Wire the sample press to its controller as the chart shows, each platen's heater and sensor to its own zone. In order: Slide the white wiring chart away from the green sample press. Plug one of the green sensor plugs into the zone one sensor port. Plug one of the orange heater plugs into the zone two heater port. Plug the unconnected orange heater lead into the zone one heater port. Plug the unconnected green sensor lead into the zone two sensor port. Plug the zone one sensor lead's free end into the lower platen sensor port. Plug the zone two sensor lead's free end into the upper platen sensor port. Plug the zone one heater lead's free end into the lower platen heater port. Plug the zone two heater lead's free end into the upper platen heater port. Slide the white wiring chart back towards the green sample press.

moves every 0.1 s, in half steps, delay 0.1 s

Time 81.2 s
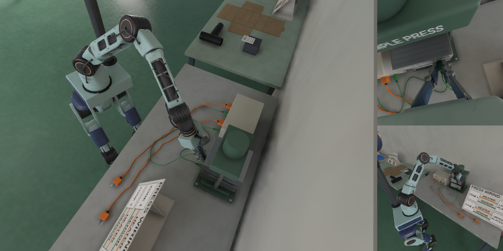C557 R529726353538591481457500410013e458626433

R500500500500500500516
hold
hold
hold
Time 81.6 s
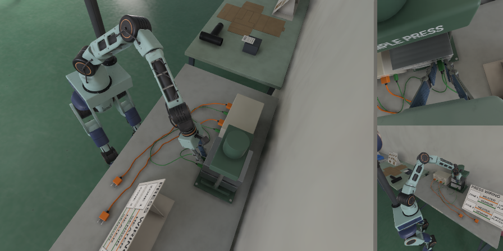C557 R529726353538591481457500410029e458626433

hold
hold
R493486504
R483470506
R468458508500506500500
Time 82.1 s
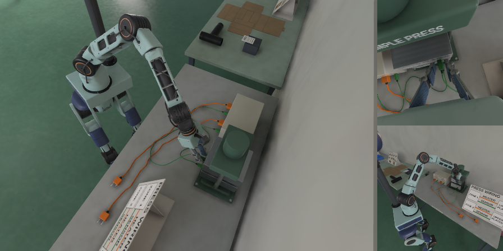C557 R527723354538590481457500410029e456624434

R451458509500514500503
R427472508501530501500
R405492505501544501505
R392506501501550501500e478474553
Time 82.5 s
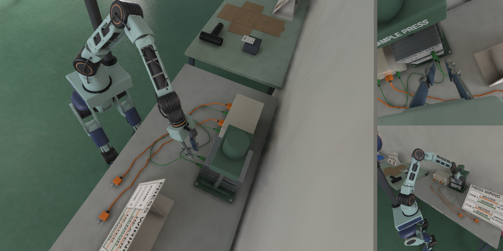C557 R512717355534590474439500421034e449615442

R388512497499554501500
R391522491500556503500
R393530485500554503504
R395538481500554503500
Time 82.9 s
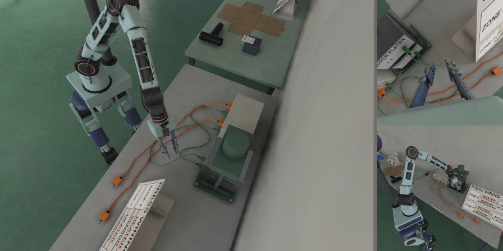C557 R488721354521591463413500450038e447613450

R396542480500556503500
R399546477499556501503e541536508
R399548474500556500505e547542497
R400550472501554501500
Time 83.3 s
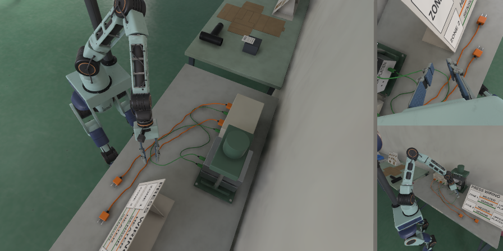C557 R466731349505591458400501490043e454619451

R401552474500554503500
R401554474499554501500
R401554474499554501504
R410550473500550500500
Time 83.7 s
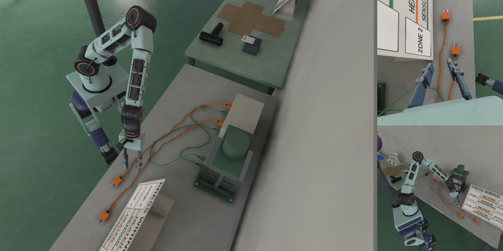C557 R444743343487591460405500530047e463630443

R421544479500544500500e532558456
R441532484500532500500
R464518491499520501500
R484508496
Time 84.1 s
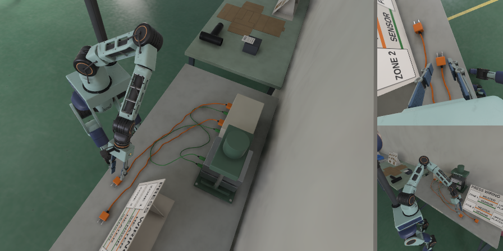C557 R431750340478591464415500553047e468639436

hold
R500500500500500500500
hold
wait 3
R504512496500502500500
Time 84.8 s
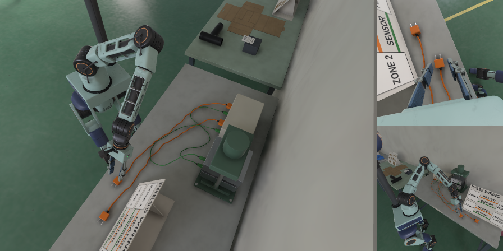C557 R431750340477591464416500554047e468640435

R505526491500504500500
R502538489
R498542490500502500500
R498538493
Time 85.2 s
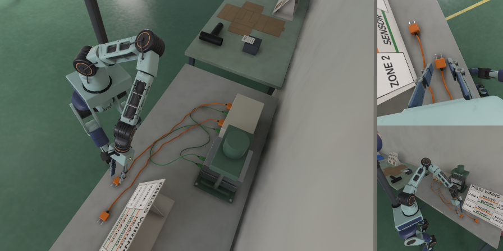C557 R431757338476591465417500556047e470645431

R500530497
R500516500
hold
hold
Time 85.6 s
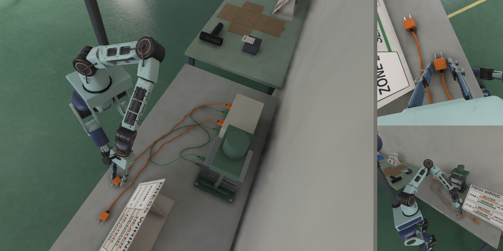C557 R431762337476591465417500556047e470647429

R499498501500500500460
R500500500500500500460
R500500500500500500460
R500500500500500500463
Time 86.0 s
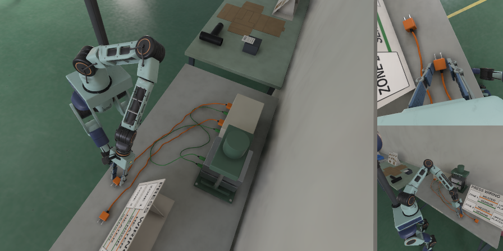C557 R431762337476591465417500556034e470646429

hold
hold
hold
hold
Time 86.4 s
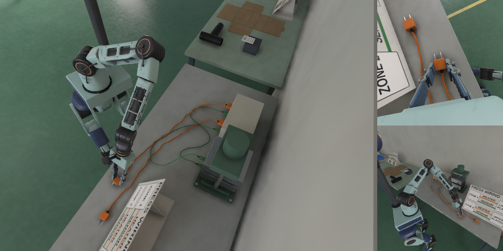C557 R431762337476591465417500556033e470646429

R500484500500496500500
R504466498500490500500
R521442495500482500500e488464524
R545426490500476500500e489462536
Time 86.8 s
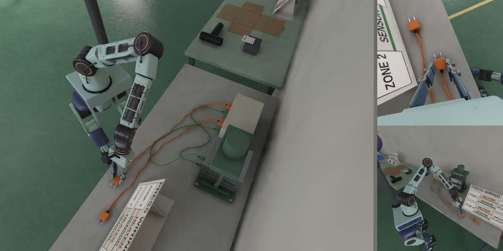C557 R433755337479591463413500550033e468641431

R572418488500470500500e487462543
R590420488500466500500e487468543
R602432505500464500500
R610446526500464500500
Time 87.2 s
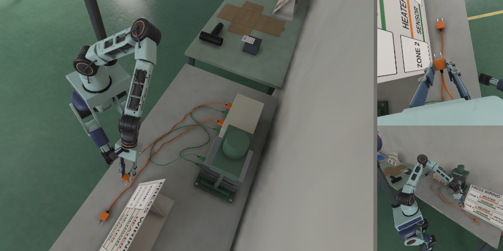C557 R451738335489591459404500527033e465633441

R612462544500462500500
R612474555500462500500e487480558
R608482565501464499500e489484558
R606488571501466499500
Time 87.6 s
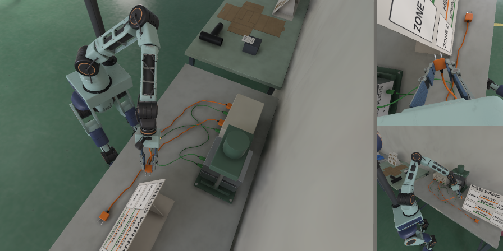C557 R476731347500591458400500499033e463629454

R606494574501466499500
R605496576500466500500
R605496576500466500500e490498540
R603496577501466499500e493500537
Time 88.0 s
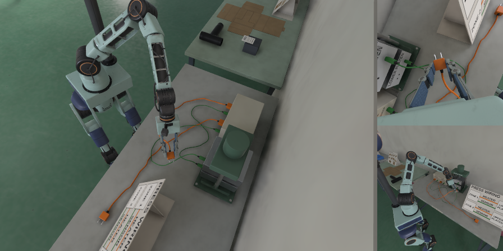C557 R499730363511591459403499474033e461627464

R605496578501466499500e494502530
R605496576501464499500e497502524
R603498577501462499500
R600502574501460499500
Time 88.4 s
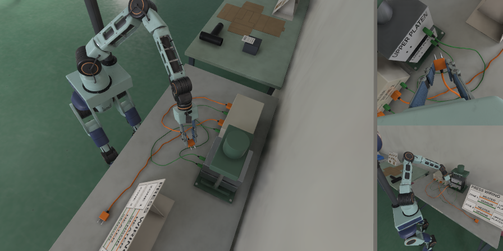C557 R521729380521591464414500449033e460628470

R584510562501458499500
R560520545501456499500
R519532515501458499500
R480542487501460499500
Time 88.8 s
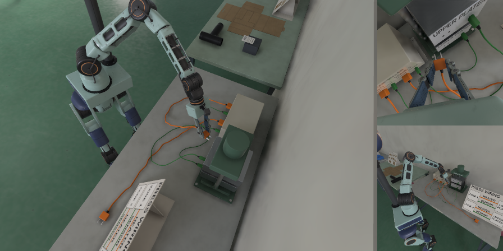C557 R534733390531591472434500425033e460627465

R449552458501464499500e478466397
R437554441501470499500e479476385
R460548441501476499500
R494534448500482500500
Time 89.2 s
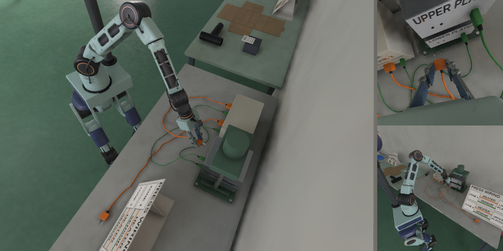C557 R524744379538590481453501412033e456622442

R519520465
R526510481
R518502489
hold
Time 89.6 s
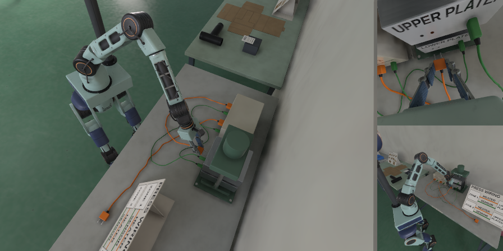C557 R529747374538591482456500410033e460627438

hold
hold
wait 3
R506500497500498500500
R513500495499496499500
